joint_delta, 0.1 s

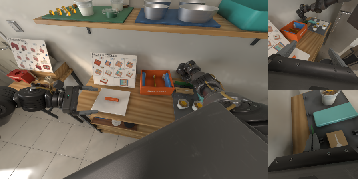R joints 40 47 -17 35 -49 -86 -30, 420 -768 56, -41 -58 -71, -81 58 0, 2. L joints 51 37 -38 126 -67 13 -117, 401 50 325, -14 -89 -43, -97 21 -13, 110. Torso joints 851. Base. Camera 118 -31 700, 56 -25 -79, -41 -91 0

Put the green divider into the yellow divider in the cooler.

R499501506505492494504498 B500500500
